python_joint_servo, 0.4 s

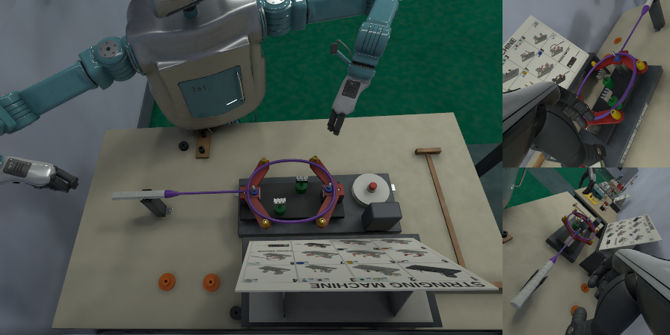R joints 85 77 -40 89 117 -102 -46, 427 -420 348, 0 0 -100, 36 93 0, 22, tips 17 21 106, 17 72 108, 6 44 74. L joints 102 85 -76 125 100 -66 -2, 427 300 265, 0 0 -100, -73 68 0, 37, tips 15 -21 124, 24 -72 125, 6 -73 125. Torso joints 247. Base. Camera 863 -23 972, -47 6 -88, 29 95 -9
right.servo_j([1.485, 1.342, -0.695, 1.549, 2.048, -1.788, -0.810])
right.gripper.move(0.022)
right.move_thumb(0.017, 0.021, 0.106)
right.move_index(0.017, 0.072, 0.108)
right.move_middle(0.006, 0.044, 0.074)
left.servo_j([1.774, 1.486, -1.320, 2.183, 1.753, -1.143, -0.036])
left.gripper.move(0.037)
left.move_thumb(0.015, -0.021, 0.124)
left.move_index(0.024, -0.072, 0.125)
left.move_middle(0.006, -0.073, 0.125)
torso.move(0.247)
base.move(0.000, 0.000, 0.000)

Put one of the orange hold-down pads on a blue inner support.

right.servo_j([1.487, 1.339, -0.695, 1.551, 2.046, -1.788, -0.806])
left.servo_j([1.773, 1.487, -1.322, 2.180, 1.754, -1.142, -0.039])
base.move(0.007, 0.016, 0.074)
